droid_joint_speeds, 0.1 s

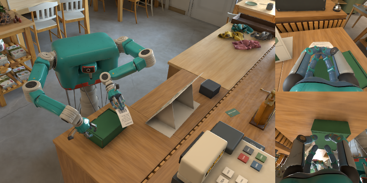R joints 85 46 -69 58 -63 82 48, 589 -180 941, -7 48 -88, -93 28 23, 30, tips 0 -22 123, 22 0 123, 0 22 123, -21 0 123. L joints 102 29 -91 110 35 -93 -107, 535 30 983, 89 7 -44, 39 -62 68, 0, tips 0 7 123, 6 0 123, 0 -7 122, -7 0 123. Torso joints 375. Base. Camera 1486 -433 1973, -67 40 -63, 47 88 5

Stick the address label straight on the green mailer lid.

[-0.01, 0.01, 0.00, 0.00, 0.00, 0.00, -0.01, 0.76, 0.000, 0.000, 0.000, 0.000, 0.000, 0.000, 0.000, 0.000, 0.000, 0.000, 0.000, 0.000, 0.13, -0.87, 0.29, -1.30, 0.71, -0.53, -0.02, 1.00, 0.000, 0.000, 0.000, 0.000, 0.000, 0.000, 0.000, 0.000, 0.000, 0.000, 0.000, 0.000, 0.000, 0.000, 0.000, 0.00]
